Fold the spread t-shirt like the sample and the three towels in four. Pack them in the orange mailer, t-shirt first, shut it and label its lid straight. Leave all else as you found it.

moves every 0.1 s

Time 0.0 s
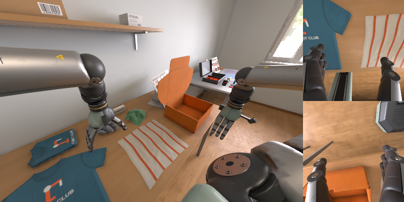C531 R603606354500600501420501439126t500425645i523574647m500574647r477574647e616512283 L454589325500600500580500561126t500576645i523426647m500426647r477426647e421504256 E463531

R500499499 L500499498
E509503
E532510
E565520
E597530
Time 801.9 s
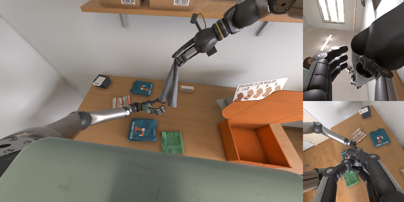C557 R530568349432573509538524589000t500498642i523495644m500510651r477495644e623511275 L520648336593466488513500599027t500523645i523479647m500479647r477479647e413614294 E507557

hold
hold
hold
hold
hold
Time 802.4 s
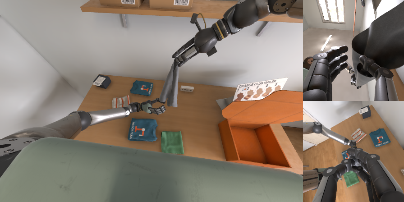C557 R530568349432573509538524589000t500498642i523495644m500510651r477495644e623511275 L520648336593466488513500599027t500523645i523479647m500479647r477479647e413614294 E507557

hold
hold
hold
hold
hold
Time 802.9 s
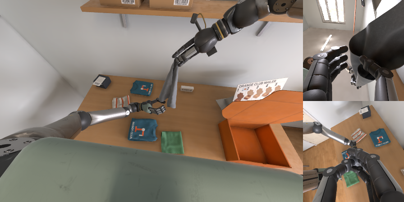C557 R530568349432573509538524589000t500498642i523495644m500510651r477495644e623511275 L520648336593466488513500599027t500523645i523479647m500479647r477479647e413614294 E507557

hold
hold
hold
hold
hold
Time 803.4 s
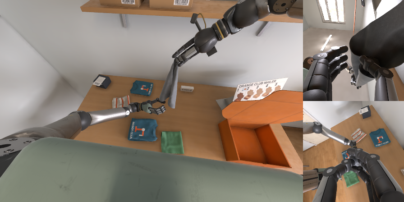C557 R530568349432573509538524589000t500498642i523495644m500510651r477495644e623511275 L520648336593466488513500599027t500523645i523479647m500479647r477479647e413614294 E507557

hold
hold
hold
hold
hold
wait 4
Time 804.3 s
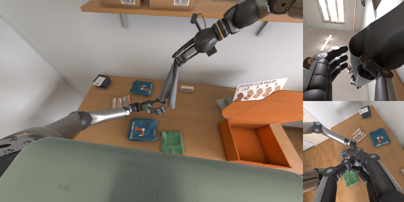C557 R530568349432573509538524589000t500498642i523495644m500510651r477495644e623511275 L520648336593466488513500599027t500523645i523479647m500479647r477479647e413614294 E507557

hold
hold
hold
hold
hold
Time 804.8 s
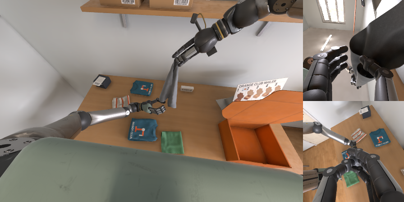C557 R530568349432573509538524589000t500498642i523495644m500510651r477495644e623511275 L520648336593466488513500599027t500523645i523479647m500479647r477479647e413614294 E507557

hold
hold
hold
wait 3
L496501498
L492504498500500501500t500501500i500499500m500499500r500499500
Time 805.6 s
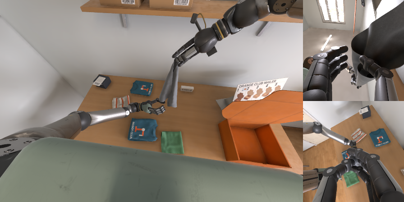C557 R530568349432573509538524589000t500498642i523495644m500510651r477495644e623511275 L519649336593466488513500599027t500523645i523479647m500479647r477479647e413614294 E507557

L488506499500500502500
L484507499501500503500
L481506499501500503500t500502500i500498500m500498500r500498500
L480504499500500502500t500501500i500499500m500499500r500499500
L480502499500500502500t500502500i500498500m500498500r500497500
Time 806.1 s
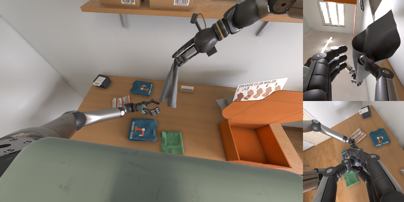C557 R530568349432573509538524589000t500498642i523495644m500510651r477495644e623511275 L510652336595471488513500599030t500524645i523477647m500477647r477477647e408612293 E507557

L482501499t500501500i500499500m500499500r500499500
L485501499501500501500t500502500i500498500m500498500r500498500
L489500499
L494499500500500501500
hold
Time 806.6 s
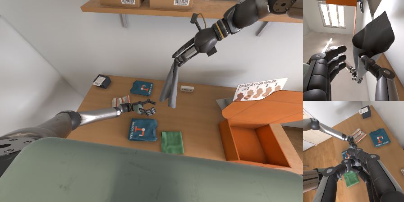C557 R530568349432573509538524589000t500498642i523495644m500510651r477495644e623511275 L504653337595473488513500599034t500526645i523475647m500475647r477475647e403610292 E507557

hold
hold
R500495498 L501497499499501498500
R500491498 L501495501499501496500
R500486499 L502493502498501494500
R500484499 L503491503497501492500i500501500m500501500
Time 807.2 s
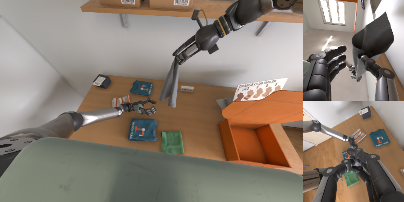C557 R530564349432573509538525589000t500498642i523495644m500510651r477495644e622510275 L505651337594467487514502599034t500526645i523475647m500475647r477475647e406612292 E507557

R499482498 L505489503496502491500
R499481498 L505488504496502490500
R500480499 L505488504496502490500
R500481499 L506488504496502490500t500499500r500501500
R499483498 L507487504496502490500
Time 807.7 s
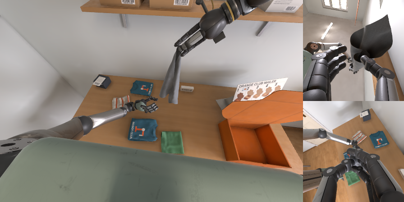C557 R530555349432573509538524589000t500498642i523495644m500510651r477495644e621506273 L507645340586450487518506598033t500526645i523476647m500476647r477475647e416619289 E507557

R499484499 L507488504496503490500
R500483499 L507487504495503490500
R500484499 L507486504493503490500
R499485498 L508486504492504490500
R499486498 L509486504492505491500
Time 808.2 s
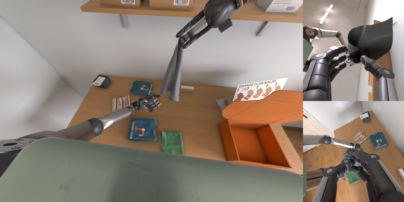C557 R530546349432572509538525589000t500498642i523495644m500510651r477495644e619503272 L511638343574434489526513596032t500526645i523476647m500476647r477476647e428623288 E507557

R499486498 L510486504491506491500
R499487499 L510486504491506491500
R499488499 L511486503491505491500
R499488498 L511486503491505492500
R499489498 L510486503492505492500
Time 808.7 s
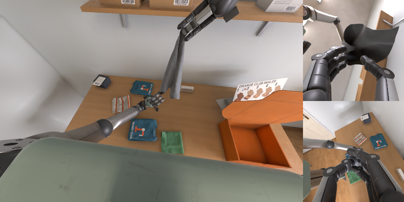C557 R530540349432572509538525589000t500498642i523495644m500510651r477495644e618501272 L517630346561421494539524589032t500526645i523476647m500476647r477476647e439624288 E507557

R499491499 L509487503493504493500
R499493499 L508490502494503494500
R499495499 L505493501496502496500
L502496500498501498500
hold
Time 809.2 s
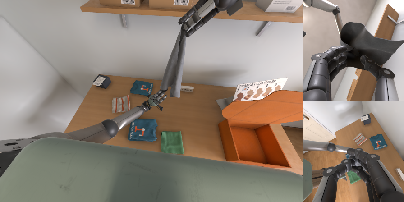C557 R530537349432572509538525589000t500498642i523495644m500510651r477495644e617499271 L520626348553415498546528584032t500526645i523476647m500476647r477476647e445625287 E507557

R498499498
hold
hold
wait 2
R498499499
hold
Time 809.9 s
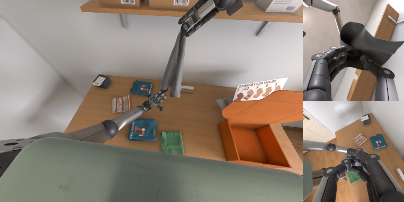C557 R530536349432572509538525589000t500498642i523495644m500510651r477495644e617499271 L520626348553415498546528584032t500526645i523476647m500476647r477476647e445625287 E507557

R498499498
hold
hold
L501497500499503500500
L502496502499506500500
L503494504498508500500
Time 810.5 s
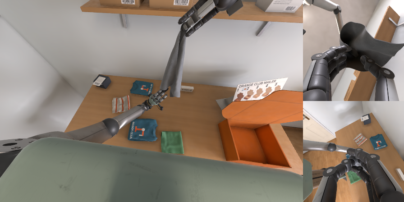C557 R530536349432572509538524589000t500498642i523495644m500510651r477495644e617499271 L521625349553415496551529581032t500526645i523476647m500476647r477476647e447624289 E507557

L504493506498510500500
L505492506498512500500
L505490505497513500500
L504489504497514501500
L503488504497513501500
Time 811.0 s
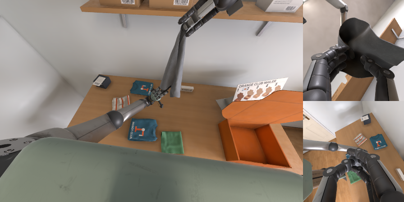C557 R530536349432572509538525589000t500498642i523495644m500510651r477495644e617499271 L524621352552415488568533565032t500526645i523476647m500476647r477476647e452618296 E507557

L502487503498509500500
L502487501499506500500
L502486500
L501486500i500501500m500501500
L501486499
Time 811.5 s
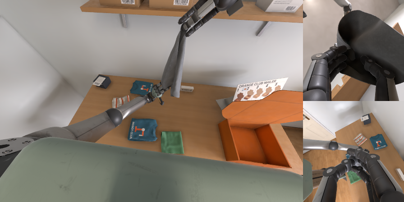C557 R530536349432572509538525589000t500498642i523495644m500510651r477495644e617499271 L526614353551415486573534559032t500526645i523476647m500476647r477476647e451616299 E507557

L501486499t500499500r500501500
L500486499i500501500m500501500
L500488498
L500491497r500501500
L500493497
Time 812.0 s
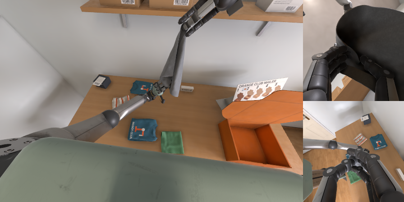C557 R530536349432572509538525589000t500498642i523495644m500510651r477495644e617499271 L527608353551415486573534559030t500525645i523477647m500477647r477477647e447618297 E507557

hold
L499498499
hold
hold
hold
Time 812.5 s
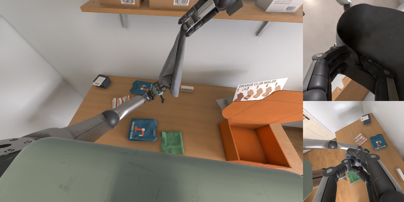C557 R530536349432572509538525589000t500498642i523495644m500510651r477495644e617499271 L527608353551415486573534559030t500525645i523477647m500477647r477477647e446618297 E507557

hold
L498499498
hold
hold
L498498499
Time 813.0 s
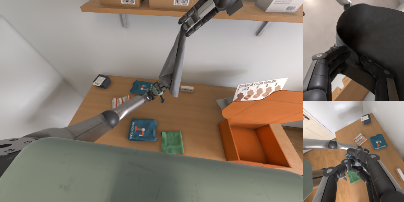C557 R530536349432572509538525589000t500498642i523495644m500510651r477495644e617499271 L527608353551415486573534559030t500525645i523477647m500477647r477477647e446618297 E507557

hold
hold
hold
hold
hold
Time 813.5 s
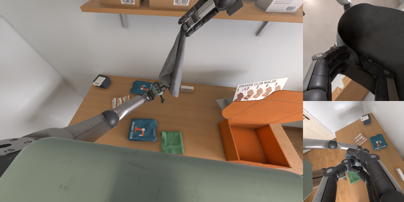C557 R530536349432572509538525589000t500498642i523495644m500510651r477495644e617499271 L527608353551415486573534559030t500525645i523477647m500477647r477477647e446618297 E507557

hold
L500499498t500499500i500501500m500501500r500501500
L501499497t500497500i500502500m500502500r500502500
L502499497t500496498i500502499r500503499
L502499497t500492498i500504499m500504499r500504499
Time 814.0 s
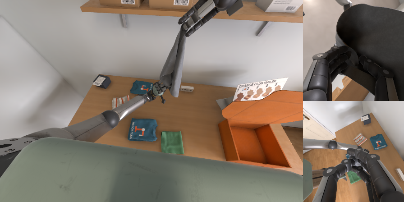C557 R530536349432572509538525589000t500498642i523495644m500510651r477495644e617499271 L527608353551415486573534559027t500523645i523478647m500479647r477479647e446618297 E507557

L501498497t500490496i500506498m500506498r500506498
L501498497t500491498i500505499
Lm500503499
L499499498t500499500m500501500r500501500
Lt500500501r500501500
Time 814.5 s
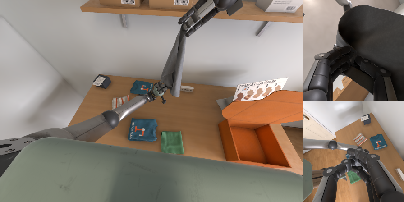C557 R530536349432572509538525589000t500498642i523495644m500510651r477495644e617499271 L528608352551415486573534559012t500513642i523484645m500484645r477484645e446618296 E507557

Lt500498500i500502500m500502500r500502500
hold
Lt500496499i500503500m500503500r500503500
Lm500503500r500503500
Lt500497499i500502500
Lt500497499i500502500m500503500r500502500
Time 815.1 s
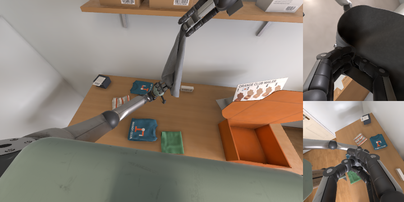C557 R530536349432572509538525589000t500498642i523495644m500510651r477495644e617499271 L528608352551415486573534559005t500510642i523487645m500488645r477488645e446618296 E507557

Li500502500r500502500
Lt500498500i500502500r500502500
Lt500498500i500502500m500502500r500502500
Lt500498500i500502500r500502500
Lt500498500i500502500m500502500r500502500
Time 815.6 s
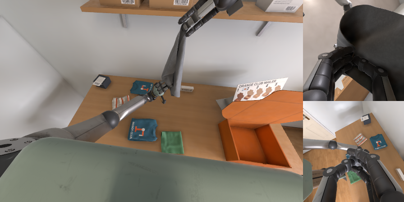C557 R530536349432572509538525589000t500498642i523495644m500510651r477495644e617499271 L528608352551415486573534559001t500508642i523490645m500489645r477491645e446618296 E507557

L499498499i500502500r500502500
Lt500497500i500502500m500503500
L499497498t500497499m500503499r500502500
Li500502500m500504499
Lt500496499r500502500
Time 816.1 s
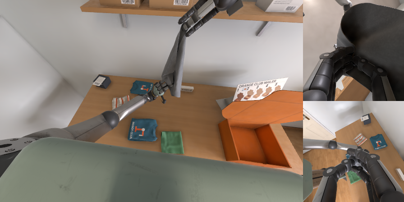C557 R530536349432572509538525589000t500498642i523495644m500510651r477495644e617499271 L528607352551415486573534559000t500507642i523492645m500489646r477493645e446619296 E507557

hold
Li500501500m500505499
Li500502500r500501500
Lt500496498
Lt500495498m500506498r500501500
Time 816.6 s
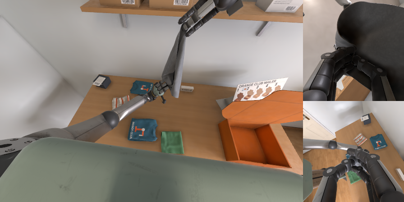C557 R530536349432572509538525589000t500498642i523495644m500510651r477495644e617499271 L528607352551415486573534559000t500507643i523495645m500489647r477495645e446619296 E507557

Lr500501500
hold
Lr500501500
hold
Li500501500
Lm500507498
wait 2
R499500498501502499500 L498499497501499500500t500494498r500501500
R499501498501505498500 L497499495501497500500
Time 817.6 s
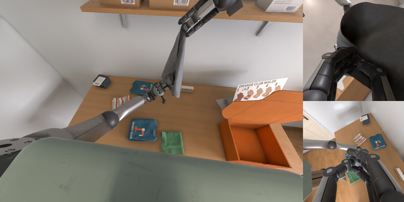C557 R530537349432573511539524589000t500498642i523495644m500510651r477495644e617499271 L528607352551415486573534560000t500507643i523496645m500489647r477496645e446619296 E507557

R499502497502508497500 L497500493502496500500
R499503496503510496500 L496500492502495500500i500501500
R499503496504512495500 L495500491502494500500t500494497m500508497
R499504496504513495500 L494500490503493500500r500501499
R499505496504513495500 L493500491503493501500
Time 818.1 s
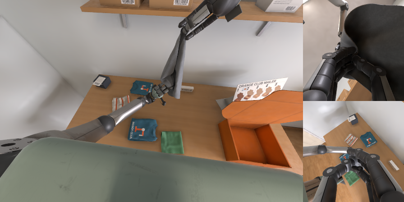C557 R530539348443577529560515579000t500498643i523495644m500510651r477495644e619498267 L526608348553416488565531569000t500506643i523496645m500489647r477497645e440622292 E507557

R499505497504513494500e496491493 L493500491503494501500
R499505497504513494500e494489494 L493500492503494500500
R498505497504513495500e493490496 L492500492503493500500
R498505496504514495500 L493500492503493500500
R498505496504514495500 L493500492504494501500
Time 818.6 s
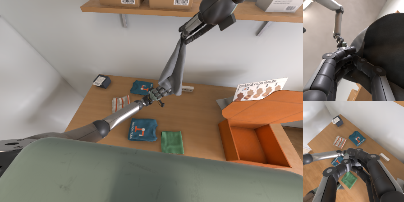C557 R531542347460578547579503562000t500497643i523495644m500510651r477495644e616493263 L523608344555417490555528579000t500506643i523497645m500489647r477498644e434625287 E507557

R498505497502514496500 L492499492504494502500
R498505498499514497500 L491499493505495503500
R498506497497514498500 L491499494506495505500
R498506497497514499500 L489499495506495506500
R499506498497514499500 L488499494506496505500
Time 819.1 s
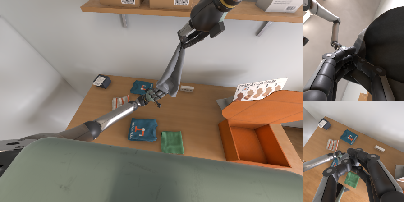C557 R531546347476581553592502539000t500497643i523495644m500510650r477495644e609487265 L518608341563423488545524586000t500506643i523497645m500489647r477498644e424624285 E507557

R499506497497514499500 L488499494506496505500
R499505497497514499500 L488499495506495505500
R499506497497514499500 L487499495506496505500
R498506497497515499500 L486499496506496506500
R499507498497515499500e479491507 L485498496507495506500
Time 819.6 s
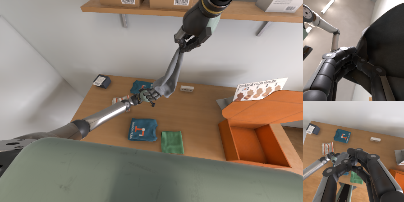C557 R531550346492585552599502512000t500497643i523495644m500511651r477495644e600483269 L512608339572432486535518592000t500506643i523497645m500489647r477498644e412620285 E507557

R499506498497514499500e480492506 L484499496507495505500
R499507497497514499500e480494508 L484499496506496505500
R499507496497514500500e481496509 L484498497506496506500
R500507497498514500500 L484498497506496506500
R500506497498513499500 L485499497506496505500
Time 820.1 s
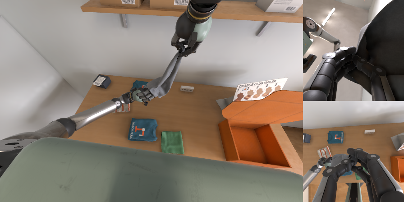C557 R530554345506588548599501486000t500497643i523495644m500510651r477495644e589479272 L503608338580441485526510596000t500506643i523497645m500489647r477498644e399613284 E507557

R500505498497511499500 L487499497505496504500
R500505498498509500500e485497505 L489498498504497503500
R501504498499507500500e488496501 L492499499503498502500
Re492497500 L497499499
hold
